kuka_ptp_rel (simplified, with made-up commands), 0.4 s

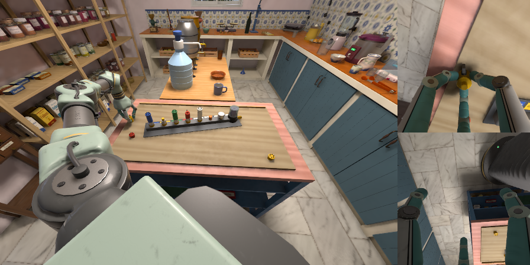R joints 109 69 -86 112 -127 137 83, 396 -381 268, 0 0 -100, 0 100 0, 142, tips 0 -82 147, 71 41 147, -71 41 147. L joints 78 80 -98 40 -102 90 -70, 312 777 39, 0 0 -100, 100 -2 0, 25, tips 0 21 147, 17 -10 148, -18 -10 148. Torso joints 358. Base. Head 39 46. Camera 87 51 573, 54 43 -73, 62 -78 0

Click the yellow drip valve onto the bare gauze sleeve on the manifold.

R: PTP_REL {A1 0.01, A2 0.06, A3 0.01, A4 0.03, A5 0.01, A6 0.00, A7 -0.03}
L: PTP_REL {A1 4.59, A2 1.28, A3 0.16, A4 2.03, A5 -5.24, A6 4.19, A7 -0.27}
L: GRIP(7.9)
L: SET_thumb({thumb_x 0.0, thumb_y -8.0, thumb_z -5.6})
L: SET_index({index_x -10.1, index_y 5.7, index_z -8.1})
L: SET_middle({middle_x 10.1, middle_y 5.7, middle_z -8.1})
